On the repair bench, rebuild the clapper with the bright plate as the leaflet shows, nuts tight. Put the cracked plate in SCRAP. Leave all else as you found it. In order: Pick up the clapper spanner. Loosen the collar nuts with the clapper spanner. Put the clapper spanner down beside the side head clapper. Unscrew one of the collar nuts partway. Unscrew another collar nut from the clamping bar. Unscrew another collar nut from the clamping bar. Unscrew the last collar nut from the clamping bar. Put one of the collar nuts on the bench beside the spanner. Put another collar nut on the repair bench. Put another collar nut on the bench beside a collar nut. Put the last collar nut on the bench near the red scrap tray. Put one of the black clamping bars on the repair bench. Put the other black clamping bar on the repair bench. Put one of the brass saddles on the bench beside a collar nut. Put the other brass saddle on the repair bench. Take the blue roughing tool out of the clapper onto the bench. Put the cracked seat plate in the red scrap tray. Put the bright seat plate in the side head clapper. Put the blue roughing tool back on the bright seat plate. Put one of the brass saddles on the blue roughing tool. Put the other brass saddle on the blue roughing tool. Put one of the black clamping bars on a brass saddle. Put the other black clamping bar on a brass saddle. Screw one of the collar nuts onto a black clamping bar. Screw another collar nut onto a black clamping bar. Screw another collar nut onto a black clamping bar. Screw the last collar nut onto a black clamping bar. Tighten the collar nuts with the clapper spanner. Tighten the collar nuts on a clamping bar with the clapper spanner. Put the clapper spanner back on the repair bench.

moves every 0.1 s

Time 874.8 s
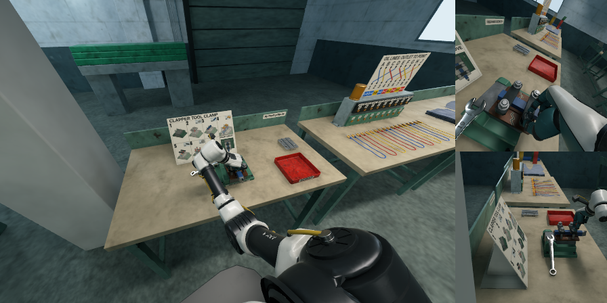C540 R506644385490597521591501541005t515533624i515562625m506544569r490540560l479540554e516623293

R501498502496437496500
R500498502496437493500m500500497r500501497l500501498
R499498502496437490500
R498498501498438488500m500500497l500501499
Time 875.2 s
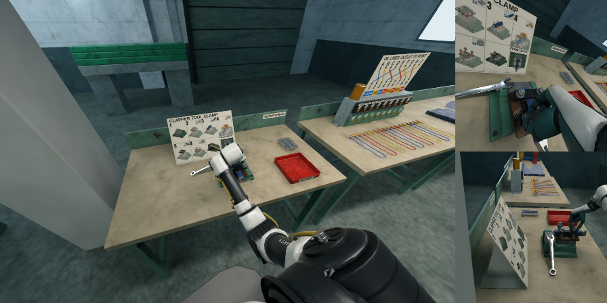C540 R506644385488599504529500596005t516532624i515561625m507544565r490541557l479540552e533628291

R497498500500437486500
R497498499503437486500m500501498r499501499l500501499
R497499499505438487500
R498499498507438489500
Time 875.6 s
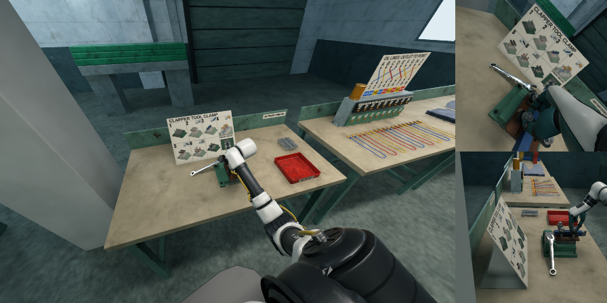C540 R506644385505600504447500585006t516532624i515561625m507545563r490542556l478541551e547625295

R499499497509439491500
R500499497509440495500
R501499498507441498500
R502499499505443499500
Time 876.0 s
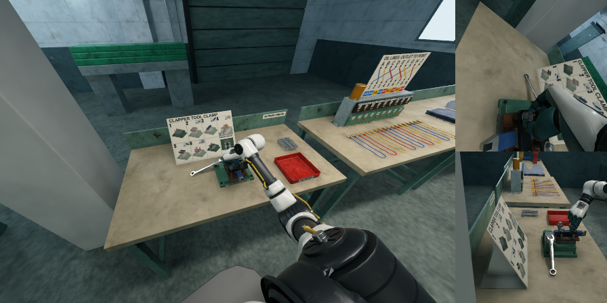C540 R506644385504598521402500520006t516532624i515561625m507545563r490542556l478541551e557618302

R502499499503443500500
R502499500502443501500
R502498501501444501500
R502498501502447501500t499515495r500501499
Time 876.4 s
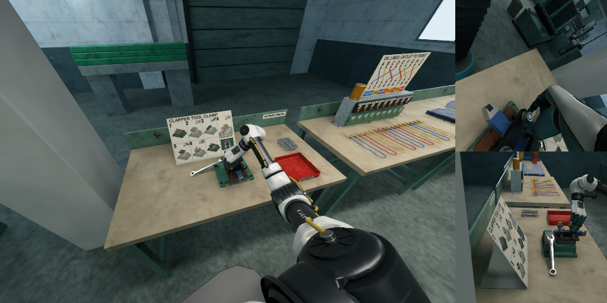C540 R506644385487597522416501446005t517533624i515562625m507545563r490542556l478541551e549608315

R500498499502464501500
hold
hold
R499498498499500499500
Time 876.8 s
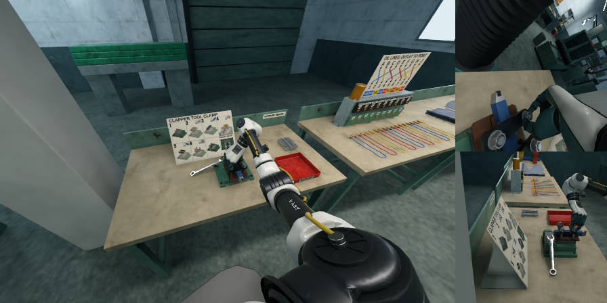C540 R506644385479596519437501423005t517533624i515562625m507545563r490543556l478541551e541602319

hold
hold
R499498499498503499500t498508498i501492498
R499498499497509498500t500501500i500499500
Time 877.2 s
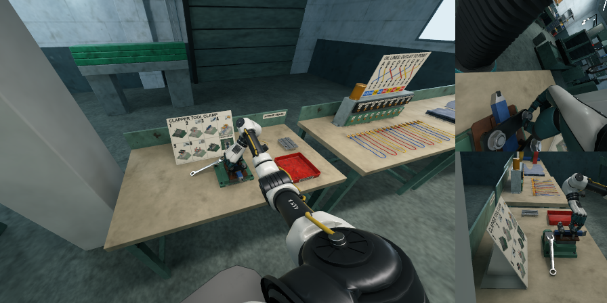C540 R506644385480596518436501423005t517533624i515562625m507545563r490543556l478541551e541602320

R499499499498524498500t500498500i500502500
R498499498499539499500t500496500i500504500
R499499497499549500500t500496500i500504500
R498498496499554500500
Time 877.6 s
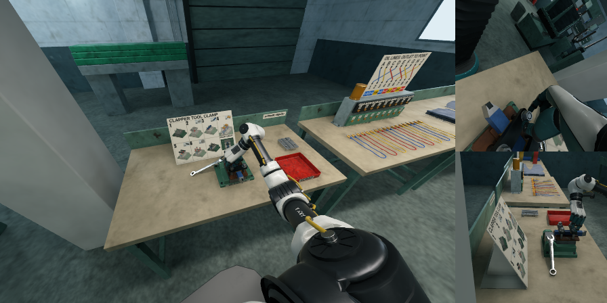C540 R506644385490597522409501458011t517529624i515566625m507545563r490543556l478542551e551609312

R498498497498558500500t500498500m500499503r500499502l500499501
R497498499496559501500t499498500m500499507r500498506l501498505
R497498501494560502500m500498507r500499504l500499504
R498498502492561504500t499499500m500500505l500499503
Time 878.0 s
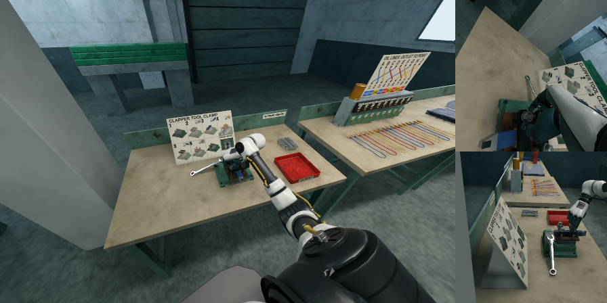C540 R505644385506598517406500534014t516527624i515567626m507543569r490541560l478540554e555619301

R499499502491562506500t499499500m499501504r500499505l501499504
R501499501491563509500t499499500l501499504
R502499500493563511500m500500502r500499505
R503499500496562513500m500500502r500500502
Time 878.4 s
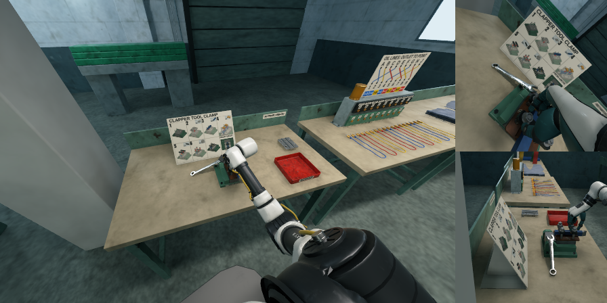C540 R506644385501600501462500592015t516526624i515568626m506544572r490540565l479539559e545625295

R502499499499562513500l500500501
R502499497501562512500
R501499496503563511500m500500501
R500499496505562508500
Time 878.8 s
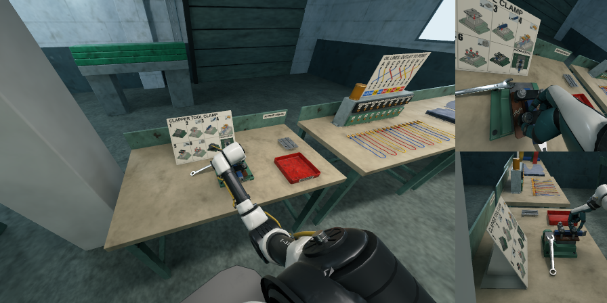C540 R506644385484599507543500590015t515526624i515568626m506544574r490540566l478539559e531628290

R499499496505562505500
R497499497503562502500
R497499497502562501500
R497498498503561501500
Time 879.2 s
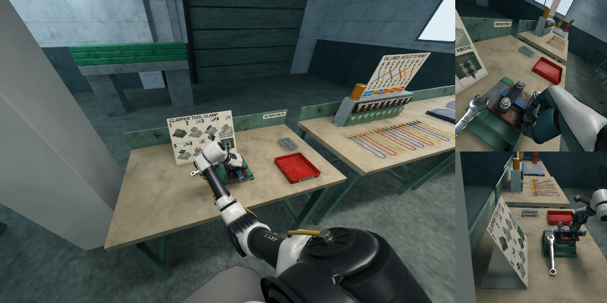C540 R506644385491597523596502529015t515526624i515568626m506544574r490540566l478539559e514622295

R498498497503551501500
R499497497502530501500
hold
hold
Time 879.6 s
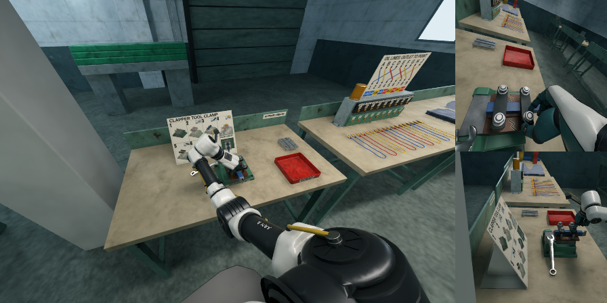C540 R506644384502596528599503483015t515526624i515568626m506544574r490540566l478539559e508614302

hold
R499498499t500503500i500496500
R499498500500496500500t500505500i500494500
R500498500498478498500i500494500
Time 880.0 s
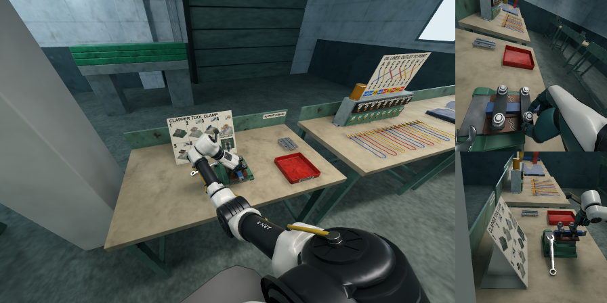C540 R506644385502596528599503485011t516528624i515565626m506544574r490540566l478539559e508614302

R502499499496458497500t500504500i500498499
R502499499497444497500t499504500i500499499
R502498500498439498500t499500500i500496499
R502498500497437497500t499506498i501491498m500500499r500500499l501500499
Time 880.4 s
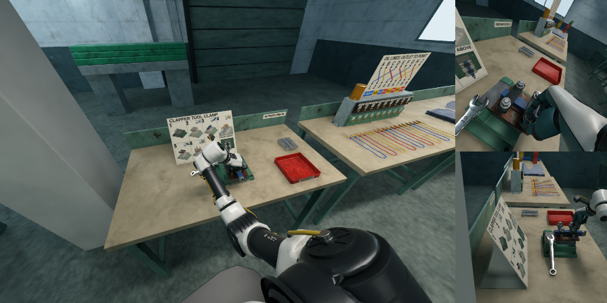C540 R506644385489597520587500549008t515531625i515564625m506544574r490540566l478539559e518624292

R501498501495437495500t501511496i502486496m500500497r500500497l501500497
R499498502495437492500t502515495i503484495
R498498502496437490500t501515495m500500497r500500497l501500497
R497498501498436487500m500500497r500500497l501501497
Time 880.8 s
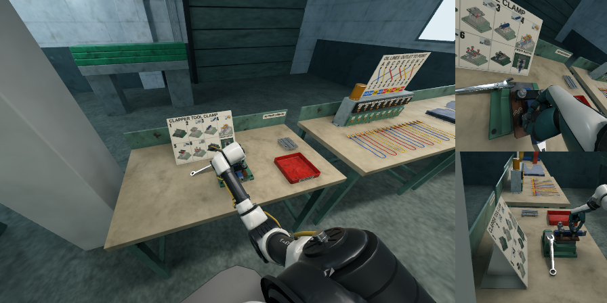C540 R506644385489599503521500598006t516531624i516560625m506544571r490540563l479539556e535628291

R496498499501437486500m500500497
R497498498504438487500m500500497r500500497l500500498
R497498497506438488500m500500497r500501497l500500498
R498498497508438490500
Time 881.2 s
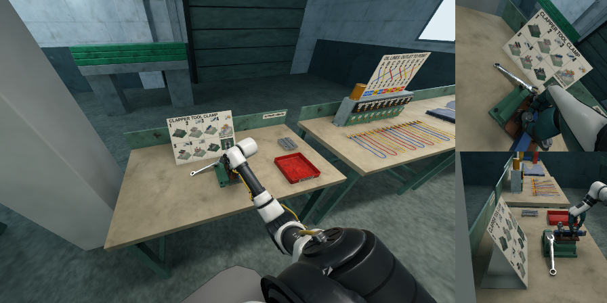C540 R506644385506600505441500580006t516532624i516560625m506544567r490540559l479539553e548624296

R499498497509439493500m500500497r500501498l500501498
R501498497508441496500
R502499498507442498500m500500497r500501498l500501499
R502499499504442500500
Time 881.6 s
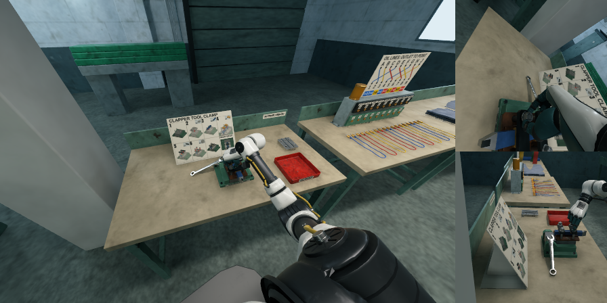C540 R506644385503597522401501512006t517532624i516561625m506544564r490541557l479540552e557617303

R502498499502443501500
R503498500501443501500m500501499r499501499l500501499
R502499501502445501500
R502498500502453501500
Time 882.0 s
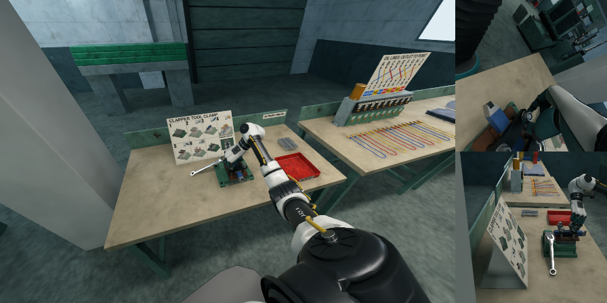C540 R506644385485597521420500440005t518533624i516561625m507545563r490542556l478542551e547607316

R501498499502472500500
hold
R500498499500498499500
hold
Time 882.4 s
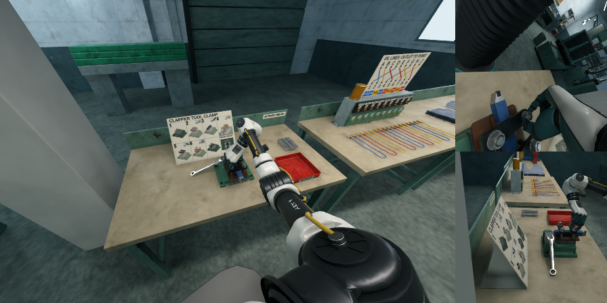C540 R506644385479596519437501422006t518533624i516561625m507545563r490542556l478542550e541602320

hold
R499498499498504499500t498511497i502487496r500501500
R499498499497510498500t499505499i500494499
R499499499497525498500t500499500i500501500r500499500
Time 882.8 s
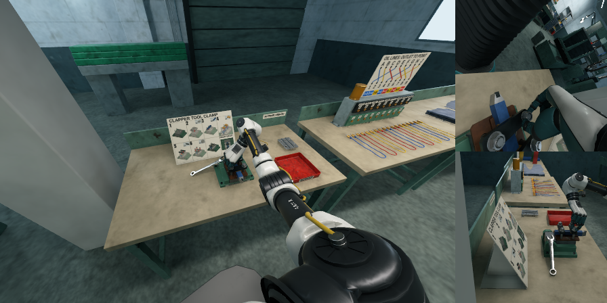C540 R506644385481597517433500425006t518532624i516562626m507545563r490543556l478542550e541602320

R499499499498539498500t500497500i499503500r500499500
R499499497499549499500t500495500i500504500
R498498497499554500500
R497498497498558500500t500499500
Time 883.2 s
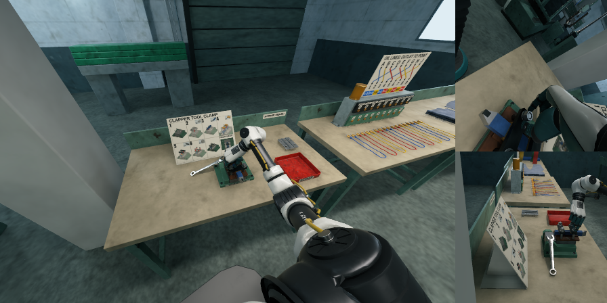C540 R506644385495597523403501476013t518528624i516566626m507545563r490542556l478542550e555612309

R497498499496559501500i500502500m500499502r500500502l500499501
R497499500494560502500t499499500m500499506r500500504l501498505
R498498502492561504500t498498500m500498507r500497504l500499504
R499498502491561507500i499500499m500499507r500499506l501498504
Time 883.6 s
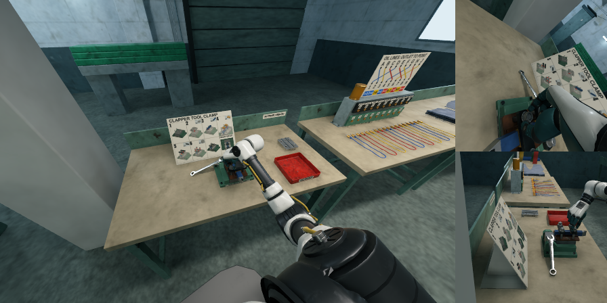C540 R506644385508599513415500553014t517527624i516568626m507544568r490541560l478540554e553621299

R500499502492562509500t498499500m500500502l501499504
R502500500493562511500m500500502l501499504
R502499499495563513500m500500502r500500502
R502499498498563514500r500500502
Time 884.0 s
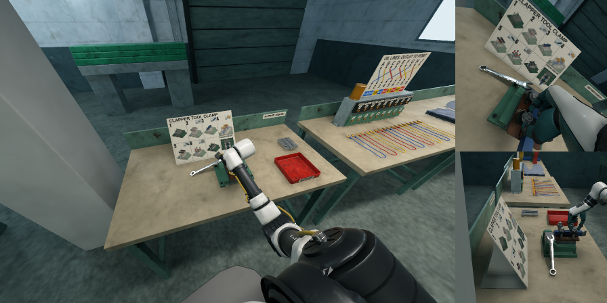C540 R506644385496600500482500598014t515526624i515568625m507543572r490540564l479539559e542626293

R502499498501562512500m500500502l500500501
R501500497503562510500r500500501
R500499496505562508500m500501502
R498499496505562505500
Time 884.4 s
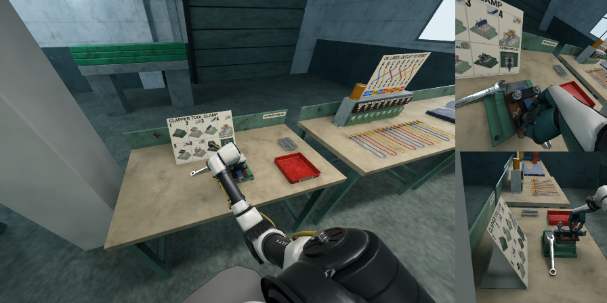C540 R506644385484598512561500579014t515526624i515568625m507543573r490540566l479539559e526628290

R497499496503562502500
R496499497502562501500
R497498498503561501500
R498497498503550501500
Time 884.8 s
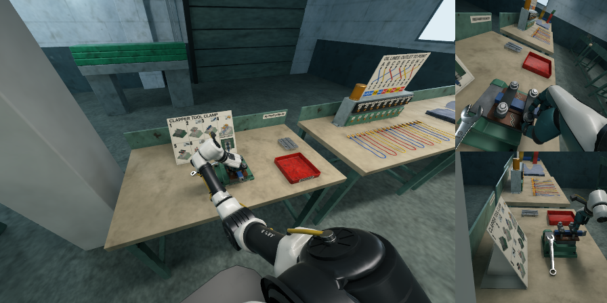C540 R506644385496597526600502510015t515526624i515568625m507544574r490540566l479539559e511618298

R499497497502530501500
hold
hold
hold
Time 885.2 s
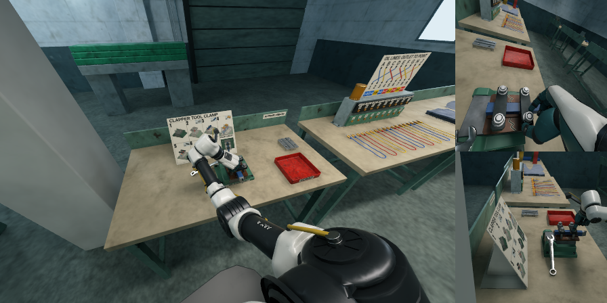C540 R506644384502596528599503483015t515526624i515568625m507544574r490540566l479539559e508614302

Rt500502500i500498500
R499498500500496500500t500504500i500496500
R500498500498481499500
R501499499497463497500t500503500i500496500
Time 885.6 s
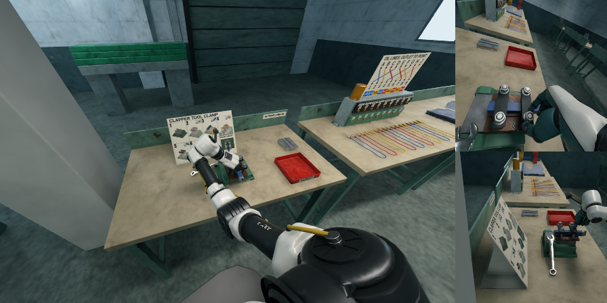C540 R506644385500596527600502492010t515529624i515566625m507544574r490540566l479539559e509615301

R503499499497451497500t500503500i500501500
R503498499498446498500
R502497500498445498500t500501499i501497499
R501498501497444497500t500507498i501490498m500500498r500500498l500501498
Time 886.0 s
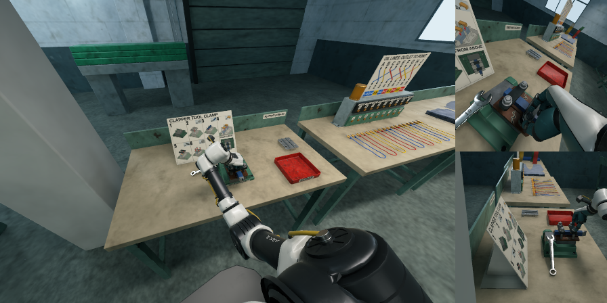C540 R507644385487597518582500558009t516530624i515565625m507544575r490540566l479539559e520626291

R500498502496444495500t501513496i502485496m500500497r500500497l501500497
R499498502496445493500t501513496i502487496m500500497l501501497
R498497501497444490500t500514496i502488496m500500497r500500497l501501497
R498497500498444488500m500500497r500500497
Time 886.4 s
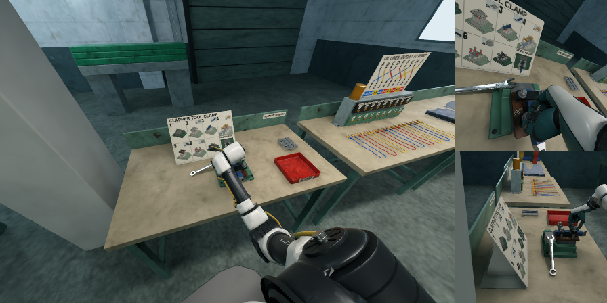C540 R506644385489599503520499598006t516532624i516561624m507544571r490540562l479540556e535628291

R497498500500444487500m500500497l500500498
R497498499502444488500m500500497r500500497l500500498
R498498498505444489500
R499498498507444490500m500500497r500501497l500501498
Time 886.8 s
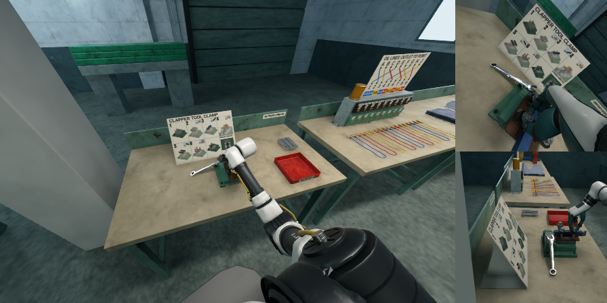C540 R506644385505600503447500585006t516532624i516561624m507544567r490540559l479540553e547624296

R499498498508445492500
R500498498508447495500m500500497l500501498
R500498498505465498500m500500497r500501499
R500498499502485500500
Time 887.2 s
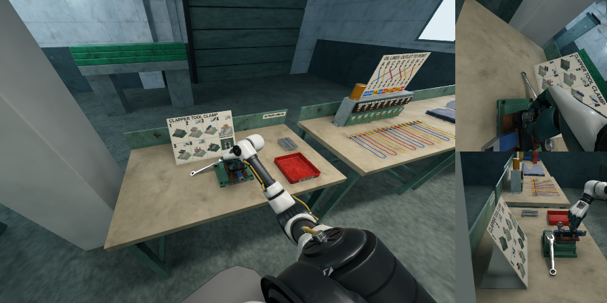C540 R506644385507598518406500534006t517532624i516561624m507544564r490541557l478541551e556619300

hold
Ri502488496m499501499r499501499l500501500
hold
Rt499507498i501494498
Rt500501500i499500500m501499501r501499501l500499500
